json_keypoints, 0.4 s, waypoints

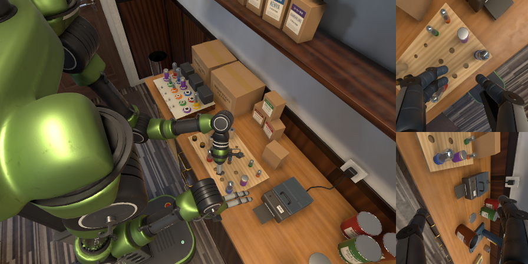R 362 -249 206, 68 -7 -73, 73 -8 68, 126, tips 0 -75 146, 12 74 147, -12 74 147. L 439 -77 164, 20 -7 -98, -73 -67 -10, 50, tips 0 34 145, 12 -34 147, -12 -33 147. Base. Camera 160 -416 996, 25 53 -81, 90 -44 -2
{"right": {"points": [280.8, -240.3, 294.5, 308.5, -243.1, 156.8, 415.2, -254.2, 255.9], "thumb": [0.0, -74.9, 145.6], "index": [11.5, 73.7, 146.7], "middle": [-11.5, 73.7, 146.7]}, "left": {"points": [415.4, -67.9, 281.4, 413.3, -100.3, 160.7, 464.8, -53.0, 167.5], "thumb": [0.0, 34.0, 145.1], "index": [11.5, -33.7, 146.5], "middle": [-11.5, -33.1, 146.5]}, "base": [0.0, 0.0, 0.000]}

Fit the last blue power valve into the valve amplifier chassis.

{"right": {"points": [280.8, -241.1, 294.3, 308.5, -243.8, 156.6, 415.2, -254.9, 255.7], "index": [11.5, 73.6, 146.8], "middle": [-11.5, 73.6, 146.8]}, "left": {"points": [431.5, -145.0, 272.5, 413.7, -167.4, 150.7, 460.5, -114.4, 154.7], "thumb": [0.0, 34.1, 145.2], "index": [11.5, -34.1, 146.5], "middle": [-11.5, -33.6, 146.6]}, "base": [0.1, 0.1, 0.000]}
